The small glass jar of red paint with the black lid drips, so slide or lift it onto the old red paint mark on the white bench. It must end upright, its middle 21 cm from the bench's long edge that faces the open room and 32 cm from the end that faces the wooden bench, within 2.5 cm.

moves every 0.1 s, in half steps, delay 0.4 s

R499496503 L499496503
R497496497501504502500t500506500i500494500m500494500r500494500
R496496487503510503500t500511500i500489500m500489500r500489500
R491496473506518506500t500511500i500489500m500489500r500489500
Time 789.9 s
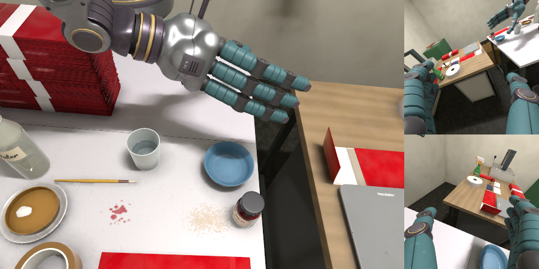C554 R535595361592536514523475406202t500381732i537616735m500616735r463616735e435454338 L619578494496528404410540516202t500620732i537383734m500383734r463383734e551470600

R488496464509524510500t500509499i500489499m500489499r500489499
R486496456510530511500t500507499i500489499m500489499r500489499
R487496452513534513500t500506500i500489500m500489500r500489500
R486496450513536513500t500507500i500488500m500488500r500488500
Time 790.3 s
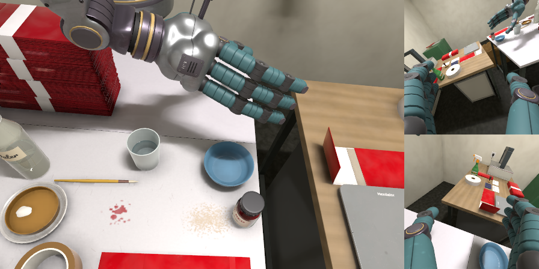C554 R534595359592537510520477405189t500389733i537607735m500607735r463607735e435454338 L619578494496528404410540516202t500620732i537383734m500383734r463383734e551470600

R485496448513534513500t500508500i500487500m500487500r500487500
R485498448511534513500t500508500i500488500m500488500r500488500
R485496448511534513500t500509499i500488500m500488500r500488500e513466515
R486496450511536513500t500509499i500488500m500488500r500488500e518466515
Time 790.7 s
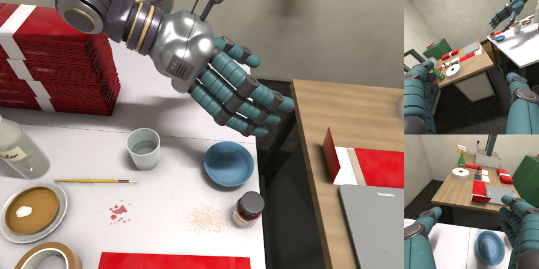C554 R532595349589545494500486401166t500398732i537593735m500593735r463593735e434449340 L619578494496528404410540516202t500620732i537383734m500383734r463383734e551470600

R486496450511536515500t500510500i500488500m500488500r500488500e525464517
R488498449511534515500t500511500i500488500m500488500r500488500
R487498447511534515500t500512500i500489500m500489500r500489500
R487502447513534513500t500512500i500495500m500495500r500495500
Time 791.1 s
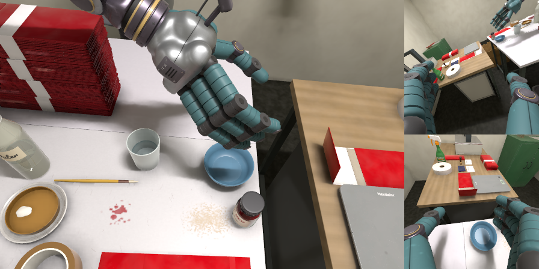C554 R529596337581554478477494403140t500409732i537577734m500577734r463577734e436442343 L619578494496528404410540516202t500620732i537383734m500383734r463383734e551470600

R489502447511536513500t500512500i500496500m500496500r500496500
R489504447511536515500t500511500
R492506450511534515500t500511500
R492510461511528513500t500503500i500497500m500497500r500497500e579476525
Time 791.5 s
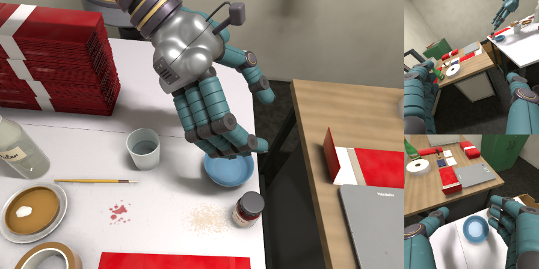C554 R526597326569564465455500411113t500421732i537563734m500563734r463563734e440434347 L619578494496528404410540516202t500620732i537383734m500383734r463383734e551470600

R494508475507520510500t500501500i500499500m500499500r500499500e600478531
R498502482502516508500t500502500e608480535
R499502484502514508500t500508500i500497500m500497500r500497500e607484537
R497504484502512508500t500503500i500501500m500501500r500501500e603490538
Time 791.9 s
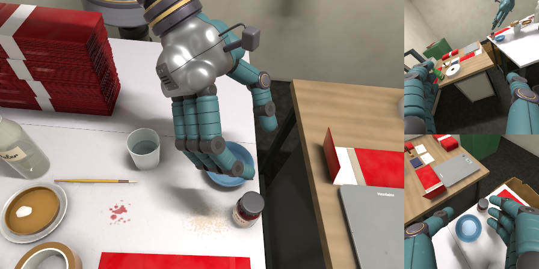C554 R524599315554573457435503424098t500434732i537561734m500561734r463561734e449428350 L619578494496528404410540516202t500620732i537383734m500383734r463383734e551470600

R496502482502512508500t500503500i500499500m500499500r500499500e601492541
R499506484502514508500t500499500i500501500m500501500r500501500e605498544
R501508483502516508500i500501500m500501500r500501500e610504548
R503514482503516510500e613512552
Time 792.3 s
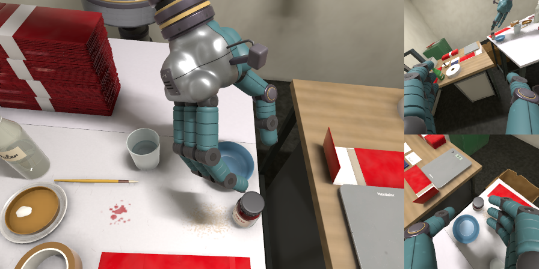C554 R523601311546576455427503431092t500438732i537558734m500558734r463558734e466425356 L619578494496528404410540516202t500620732i537383734m500383734r463383734e551470600

R503512482503516510500e605514550
R503512489502514508500e593518546
R502508493500510506500e573516537 L496496501
R499504498499506504500e548512524
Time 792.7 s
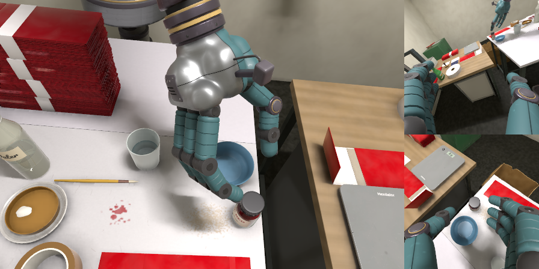C554 R523603307539579454421503438093t500438732i537559734m500559734r463559734e483424363 L619578494496528404410540516202t500620732i537383734m500383734r463383734e551470600

hold
hold
hold
hold
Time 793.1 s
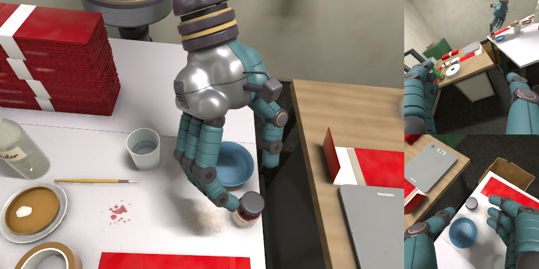C554 R523606305532582453417501445093t500438732i537559734m500559734r463559734e498426370 L619578494496528404410540516202t500620732i537383734m500383734r463383734e551470600

R499496503
R499494503
R497492503
hold
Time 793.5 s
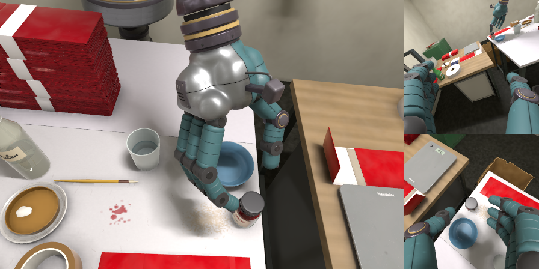C554 R523606305531582452416500445093t500438732i537560734m500560734r463559734e500426372 L619578494496528404410540516202t500620732i537383734m500383734r463383734e551470600

hold
hold
R506514494t500504500i500496500m500496500r500496500e526524502
R514536485t500510500i500491500m500491500r500491500e547550502
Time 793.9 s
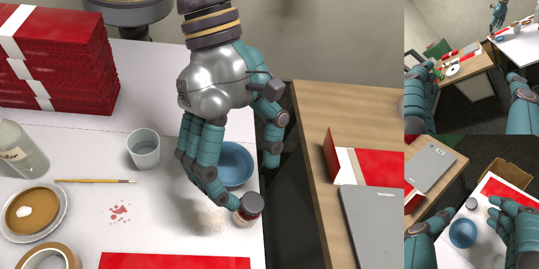C554 R523606305531582452416500446093t500438732i537560734m500560734r463559734e500426372 L619578494496528404410540516202t500620732i537383734m500383734r463383734e551470600

R518558477t500512500i500488500m500488500r500488500e568576503 L499498503
R517568475t500502500i500499500m500499500r500499500e578588508
R515572476t500507499i500497500m500497500r500497500e576596509
R514570479t500505500i500495500m500495500r500496500
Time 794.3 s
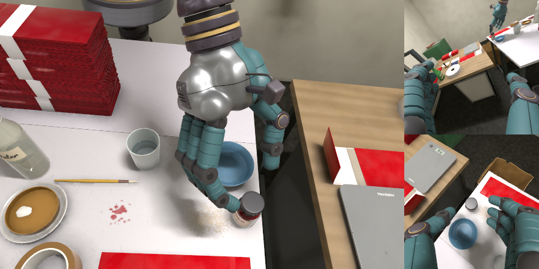C554 R524608304532582452416501445090t500439732i537558734m500558734r463558734e501427372 L619578494496528404410540516202t500620732i537383734m500383734r463383734e551470600

R510552486i500495500m500495500
R504530492t500505500i500495500m500495500r500495500
R499510498t500505500i500495500m500495500r500495500
Rt500502500i500499500m500499500r500499500
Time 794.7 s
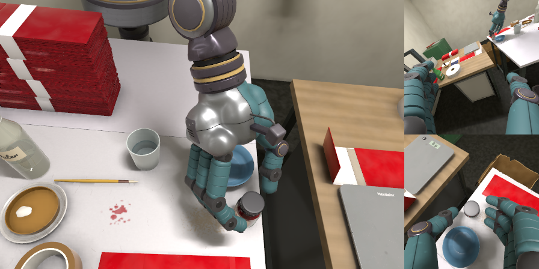C554 R528622298532582453416501445074t500448732i537551735m500551735r463551735e513443372 L619578494496528404410540516202t500620732i537383734m500383734r463383734e551470600

Rt500506499i500497500m500497500r500497500
Rt500502500
R499496503t500507500i500492500m500492500r500492500
Rt500511500i500488500m500488500r500488500
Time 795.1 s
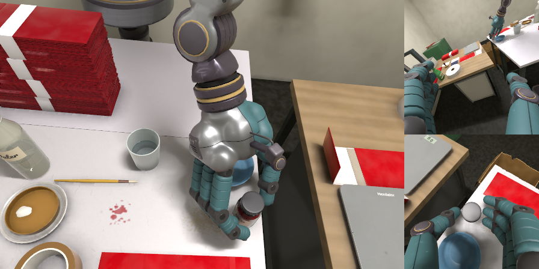C554 R529629296532582452416500445061t500454732i537544735m500544735r463544735e518452371 L619578494496528404410540516202t500620732i537383734m500383734r463383734e551470600

Rt500511500i500488500m500488500r500488500
Rt500501500i500500499m500499500r500500499
Rt500506497i500501499m500495498r500501499
Rt500513495i500499498m500492496r500499498
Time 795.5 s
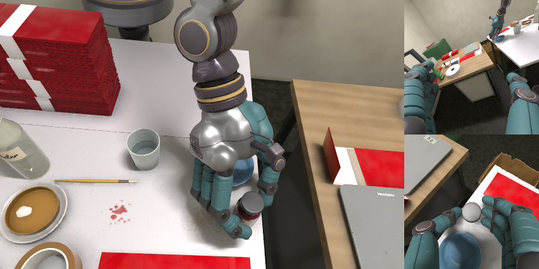C554 R529629296531582452416500445052t500459732i537539735m500539735r463539735e518452371 L619578494496528404410540516202t500620732i537383734m500383734r463383734e551470600

Rt500515495i500496499m500490497r500496499
R496494501t500514496i500495499m500488497r500495499
R496482501m500485497
R494472500i500497500m500484496r500496500
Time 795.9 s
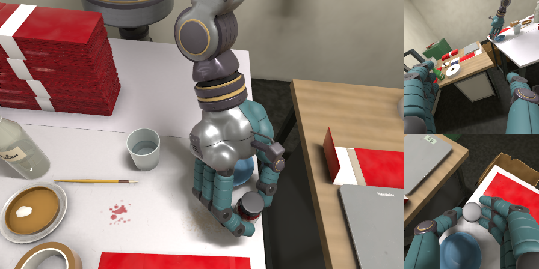C554 R529629296531582452416500445049t500462732i537533734m500539735r463534734e518452371 L619578494496528404410540516202t500620732i537383734m500383734r463383734e551470600

R487464500t500512497m500482496
R477464501r500496499
R480476502
hold
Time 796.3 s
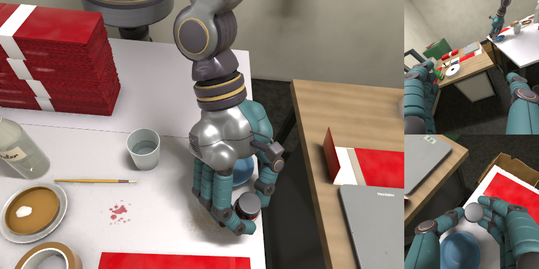C554 R529627296531582452416500445047t500466731i537528732m500541735r463530733e518452371 L619578494496528404410540516202t500620732i537383734m500383734r463383734e551470600

hold
R501496502
hold
R484492501500502500500
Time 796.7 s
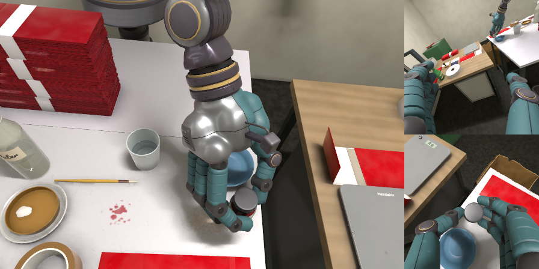C554 R526622296531582452416500445047t500465731i537527733m500540736r463530733e515446372 L619578494496528404410540516202t500620732i537383734m500383734r463383734e551470600

R458492501500508500500e494500494
R430492499500514500500e487502487
R414494500500516500500e484502484
R403494500500518500500e481506481
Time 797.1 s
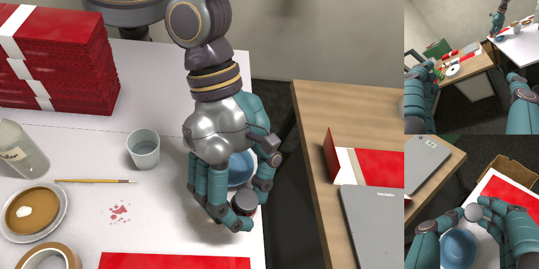C554 R526623296531582452416500445047t500465731i537527733m500540736r463530733e515446371 L619578494496528404410540516202t500620732i537383734m500383734r463383734e551470600

R397494500500518500500e479506480
R394492496500520500500e476506478
R394494496500520500500e476508476
R394494498500520500500e476508476
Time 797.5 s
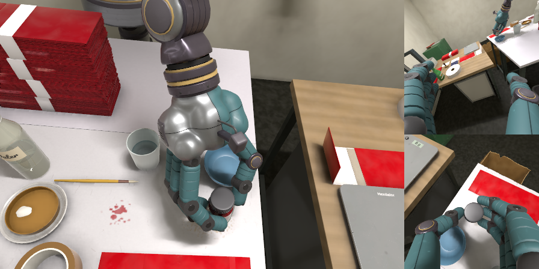C554 R512622296527582450412500453047t500465731i537527733m500540736r463530733e512446369 L619578494496528404410540516202t500620732i537383734m500383734r463383734e551470600

R394496498501520502500e474508477
R394498498501520502500e474512477
R392500497501522502500e473516475
R403510498500520500500e477526474
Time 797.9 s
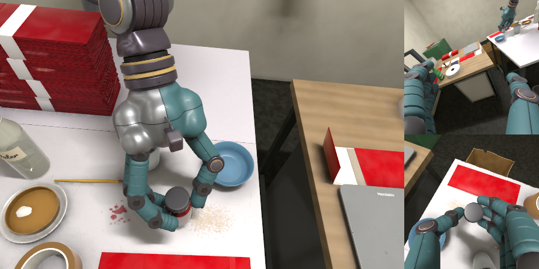C554 R491622295520582446406501466047t500465731i537527733m500540736r463530733e507446364 L619578494496528404410540516202t500620732i537383734m500383734r463383734e551470600

R422524500500518500500e486538475
R448530502499512503500
R477522501499508503500e523538499
R494510502i500499500m500482495r500496499e528526508
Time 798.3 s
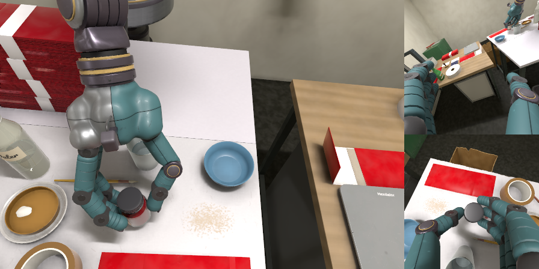C554 R470623294512582444402501479047t500465731i537527733m500540736r463530733e501449359 L619578494496528404410540516202t500620732i537383734m500383734r463383734e551470600

hold
hold
hold
R499498503t500509498m500486497r500497499
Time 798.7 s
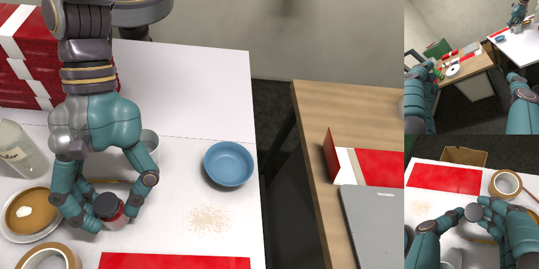C554 R461628294508582443401501487047t500465731i537527733m500540736r463530733e499456355 L619578494496528404410540516202t500620732i537383734m500383734r463383734e551470600

Rt500503499m500495499r500499500
Rt500499500i500501500m500501500r500501500
Ri500502500m500501500r500502500
R498498501t500499500i500503500m500502500r500503500
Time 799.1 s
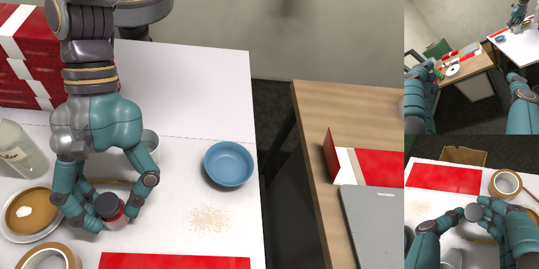C554 R461628294507582443401500487047t500465731i537526733m500540736r463530733e501457355 L619578494496528404410540516202t500620732i537383734m500383734r463383734e551470600

Rt500498500i500503500m500502500r500503500
Rt500494500i500508501m500505500r500507501
R499496503t500487500i500516501m500509499r500513501
Rt500488500i500517501r500514501
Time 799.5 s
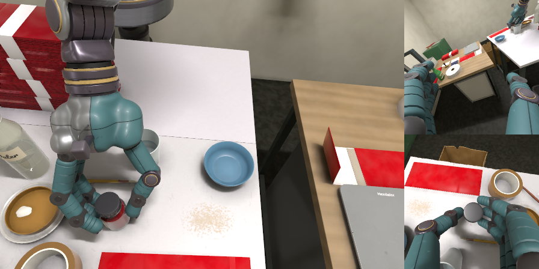C554 R461629294507582443401500487051t500463731i537527733m500542736r463531733e501457356 L619578494496528404410540516202t500620732i537383734m500383734r463383734e551470600

Ri500512501m500503499
Ri500506501m500499500r500505500
Rm500498500
R499492503t500497500i500504500m500501500r500503500
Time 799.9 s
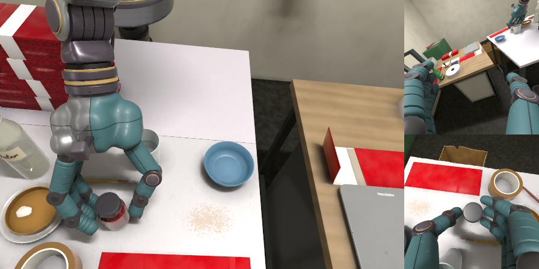C554 R461629294507582443401500487066t500454732i537540734m500549735r463541734e501457355 L619578494496528404410540516202t500620732i537383734m500383734r463383734e551470600

R497474509t500494500i500506500m500504500r500506500
R496452520r500505500
R493428532
R493416542t500497500i500502500m500502500r500502500
R491408551t500493500i500507500m500508500r500507500e484406537
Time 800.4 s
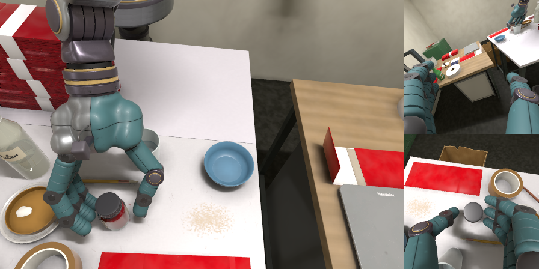C554 R461629294507582443401500487073t500449732i537549735m500550735r463549734e501457356 L619578494496528404410540516202t500620732i537383734m500383734r463383734e551470600

R491408557t500488500i500513500m500513500r500513500e480404542
R491418556t500484500i500516500m500516500r500516500e480414542
R492430553t500482500i500517500m500517500r500518500e497434543
R493444544t500481500i500517500m500517500r500518500e514456542
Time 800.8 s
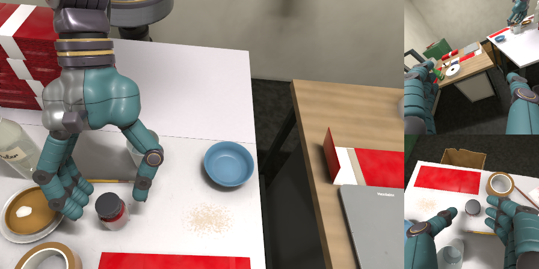C554 R460617299507582443401500487081t500444732i537554734m500553735r463553734e500445360 L619578494496528404410540516202t500620732i537383734m500383734r463383734e551470600

R495456535i500512500r500512500e515468535
R496476520
hold
hold
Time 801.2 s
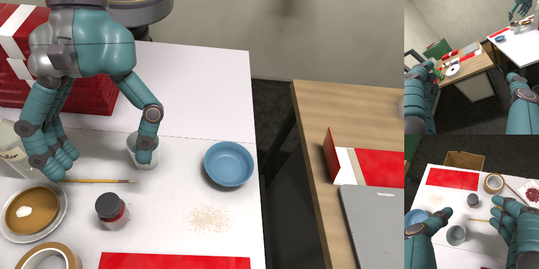C554 R459600310507582443401500487114t500428732i537571735m500571735r463571735e496427368 L619578494496528404410540516202t500620732i537383734m500383734r463383734e551470600

hold
hold
hold
hold
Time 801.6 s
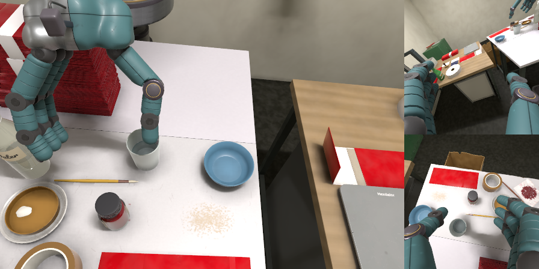C554 R458595315507582443401500487138t500415732i537582735m500582735r463582735e497423373 L619578494496528404410540516202t500620732i537383734m500383734r463383734e551470600

hold
hold
hold
hold
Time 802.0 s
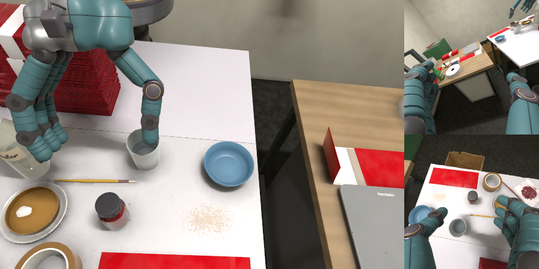C554 R458595315507582443401500487139t500415732i537582735m500582735r463582735e497423373 L619578494496528404410540516202t500620732i537383734m500383734r463383734e551470600

hold
hold
hold
hold
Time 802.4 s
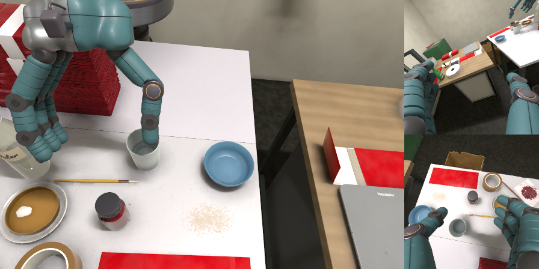C554 R458595315507582443401500487139t500415732i537582735m500582735r463582735e497423373 L619578494496528404410540516202t500620732i537383734m500383734r463383734e551470600

done
